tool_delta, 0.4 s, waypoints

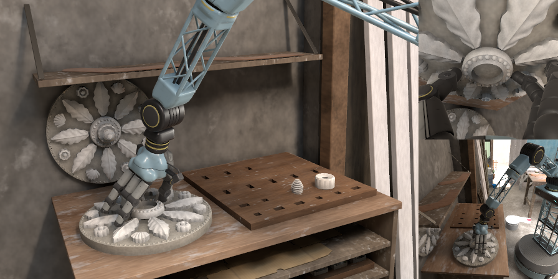R -196 482 1131, -26 94 22, -68 -2 -73, 97, tips 0 -63 176, 30 110 168, 0 57 178, -30 109 169. Base. Camera 541, -1 27 96, 100 5 0

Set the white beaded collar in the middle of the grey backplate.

R497497480501499499503t500498500i500499501m500501500r500500500 B500500500
